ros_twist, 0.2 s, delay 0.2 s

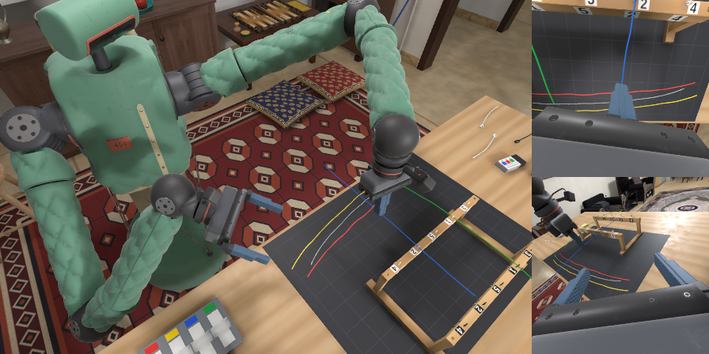R 679 198 1036, 62 72 -31, 75 -66 0, 110. L 711 480 969, 19 0 -98, -2 -100 0, 0. Camera 960 50 1586, -58 29 -76, 46 89 -1

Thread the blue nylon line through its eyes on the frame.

right_twist: {linear: {x: 0.000, y: 0.001, z: 0.000}, angular: {x: 0.00, y: 0.00, z: 0.00}}
right_gripper: {position: 0.110}
left_twist: {linear: {x: 0.015, y: 0.001, z: 0.005}, angular: {x: 0.00, y: 0.00, z: 0.00}}
left_gripper: {position: 0.000}
